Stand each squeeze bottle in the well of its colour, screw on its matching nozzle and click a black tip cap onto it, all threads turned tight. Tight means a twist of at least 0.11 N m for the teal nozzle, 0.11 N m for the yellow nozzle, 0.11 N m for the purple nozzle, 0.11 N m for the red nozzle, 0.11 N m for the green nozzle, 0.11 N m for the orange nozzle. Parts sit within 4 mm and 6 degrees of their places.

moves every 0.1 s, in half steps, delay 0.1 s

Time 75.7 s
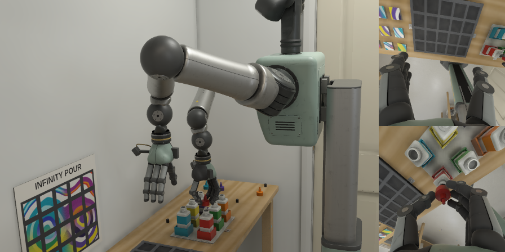C512 R510652632500600500587500550027t500479644i523517645m500524647r477518645e526547694 L479615564500600500538500592126t500576645i523426647m500426647r477426647e488512498

Rm500491498r500499500
hold
hold
R506504500502500499500
R507512502503500497500
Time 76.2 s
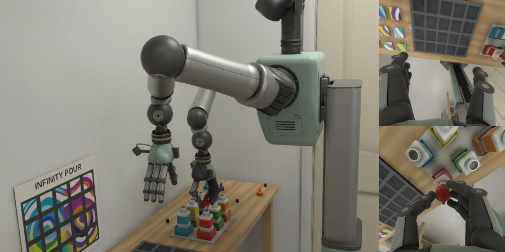C512 R510652632500600500587500549027t500479644i523517645m500524647r477517645e525547694 L479615564500600500538500592126t500576645i523426647m500426647r477426647e488512498

R507518502
R504520502
R504516502
R503510500
R503506500
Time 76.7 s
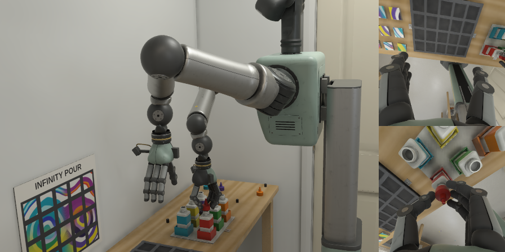C512 R511657632502600501587498549027t500479644i523517645m500524647r477517645e525550693 L479615565500600500538500592126t500576645i523426647m500426647r477426647e488512498

R503506500
hold
R501500502i500499500
hold
Rm500491497
hold
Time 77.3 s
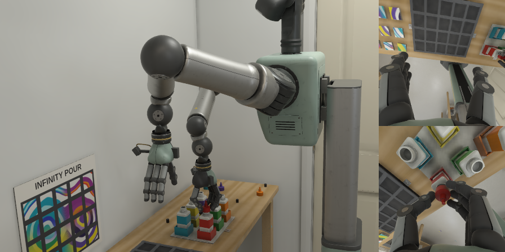C512 R511658632501600501587498549027t500478644i523516645m500523646r477517645e525551693 L479615565500600500538500592126t500576645i523426647m500426647r477426647e488512498

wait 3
R504498502
hold
R503500503
hold
hold
R503498503500530500500
R503498503500562500500
R503500503500586500500
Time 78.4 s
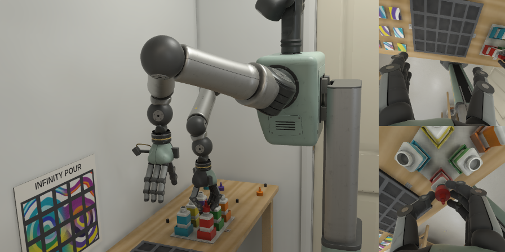C512 R511658632501600501596498529027t500478644i523516645m500523646r477517645e526552694 L479615564500600500538500592126t500576645i523426647m500426647r477426647e488512498

R503500503502600499500
R503500503502608499500
R503500503500608500500e509514511
R505500503500606500500e504496507
R505498503502606499500
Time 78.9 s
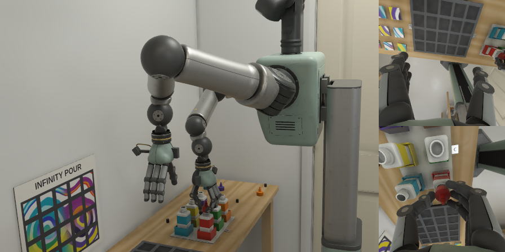C512 R511659633502600499578498438027t500478644i523516645m500523646r477517645e529557697 L479615565500600500538500592126t500576645i523426647m500426647r477426647e488512498

R504500502500608500500e509516508
R504500502500608500500e504500507
R505500503502608499500e500496503
R504500502502608499500e503504503
R506500500500606500500e501498502
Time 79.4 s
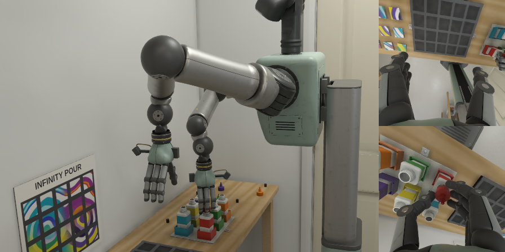C512 R512659633501600498489498401027t500478644i523516645m500523646r477517645e530558698 L479615565500600500538500592126t500576645i523426647m500426647r477426647e488513498

R506500500501608502500
R506498500502606499500e499500498
R506500500502606499500e496498495
R503500500500608500500
R503500497500604500500e504518499
